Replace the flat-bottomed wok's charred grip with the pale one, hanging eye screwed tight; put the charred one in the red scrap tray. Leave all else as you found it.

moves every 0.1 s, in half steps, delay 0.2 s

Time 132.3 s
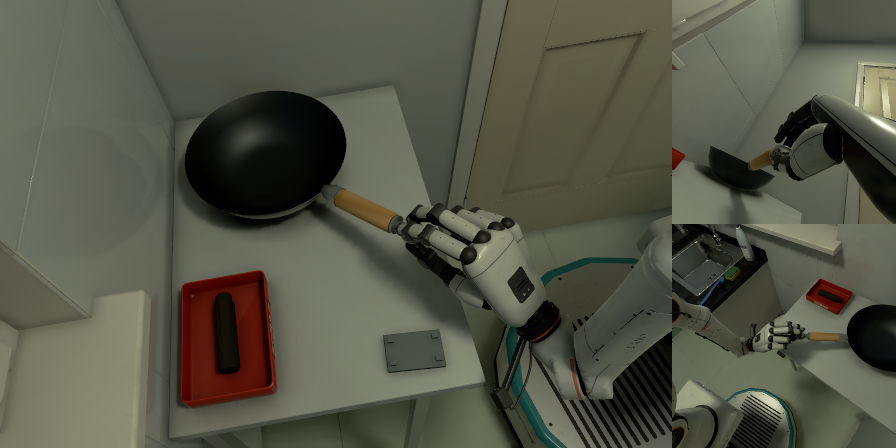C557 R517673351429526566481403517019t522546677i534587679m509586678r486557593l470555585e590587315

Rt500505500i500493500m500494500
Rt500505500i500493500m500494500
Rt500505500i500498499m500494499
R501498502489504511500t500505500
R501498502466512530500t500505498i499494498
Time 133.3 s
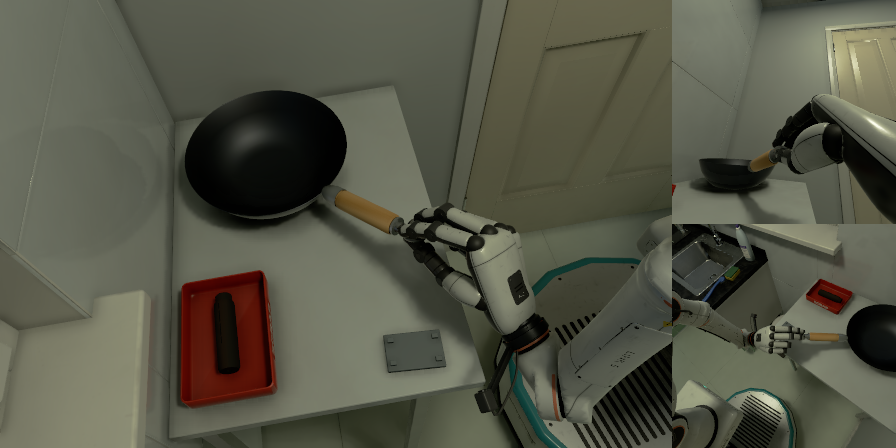C557 R517672352428525565517416552000t519560675i534575678m508575677r486557590l470556581e589589312

R501500502424528565500i496480491r500501496l500501497
R501498502422526566500r499501496l500501497
R501498502422524566500
R501498502422524564500t507529487r499501496l500501497
R501500502422524564500
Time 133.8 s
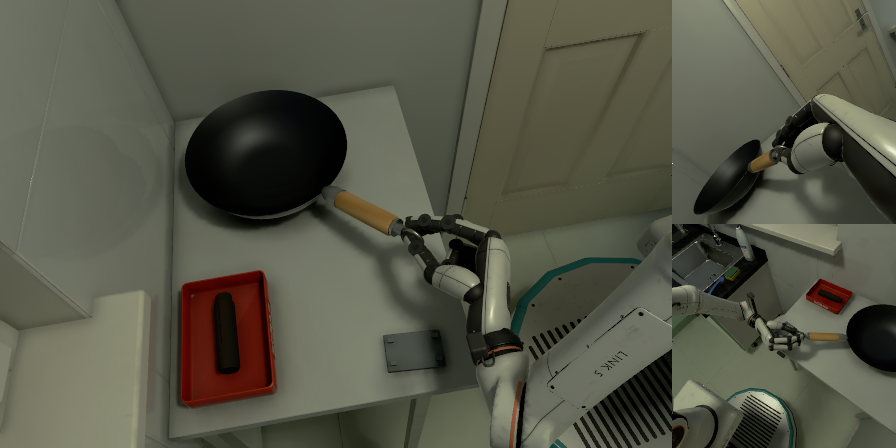C557 R517672352429523566567497574000t520560675i534575678m510574677r486558584l470558576e595582314

R501498502424524565500r500501497l500501497
R501498502424522565500
R500498500424522565500t507529487r500502499
R503500501425522567500
R503500501428522564500
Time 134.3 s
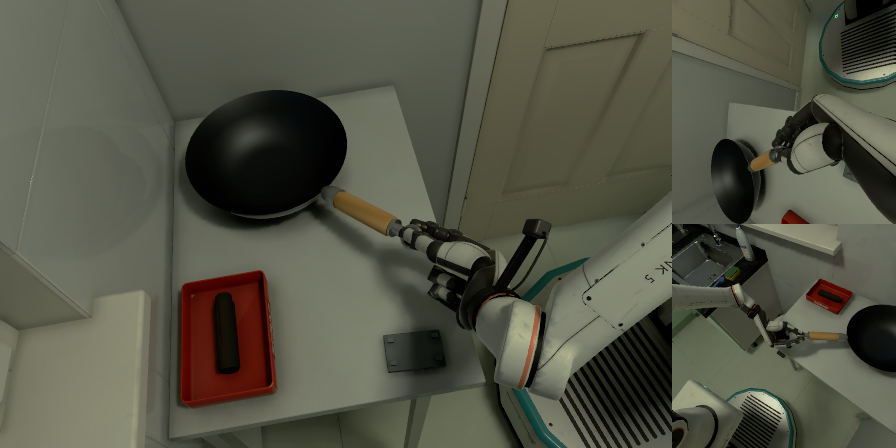C557 R517672352429524566553580528000t520560675i535575678m510574677r486559580l469559573e610566327

R503498501436518556500t508529487r499502499
R503498501454512541500
R504500500477504519500
R504500500495498504500
hold
